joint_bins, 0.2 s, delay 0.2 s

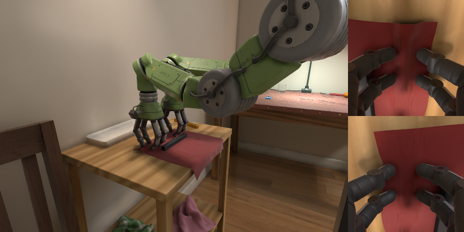R joints -16 -12 65 42 141 117 -24, 496 -81 15, 0 0 -100, -100 -1 0, 24, tips 18 -20 146, 18 20 146, -18 21 146, -18 -21 146. L joints -18 1 36 66 47 -130 -114, 498 58 15, 0 0 -100, 100 1 0, 24, tips 18 20 146, 18 -20 146, -18 -21 146, -18 20 146. Torso joints 703. Base. Camera 78 572 298, 51 -81 -27, -85 -53 -1

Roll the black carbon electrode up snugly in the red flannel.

127 125 129 130 128 129 128 25 128 129 128 128 126 128 128 126 128 128 130 128 127 125 129 130 129 127 129 24 128 127 128 128 129 128 128 129 128 128 126 128 128 128 128 128
